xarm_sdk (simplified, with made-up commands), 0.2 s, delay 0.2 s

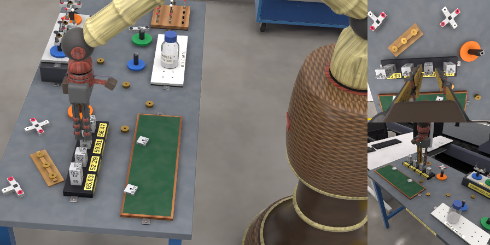R 787 130 87, 1 0 -100, -3 -100 0, 37. Camera 529 1379 1231, -1 -75 -66, -100 -3 4
arm.set_servo_cartesian([786.9, 129.6, 87.1, 180.0, -0.3, -2.0])
arm.set_gripper_position(239)

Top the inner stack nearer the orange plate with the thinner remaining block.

arm.set_servo_cartesian([720.3, 114.3, 107.7, 179.9, 0.1, -8.9])
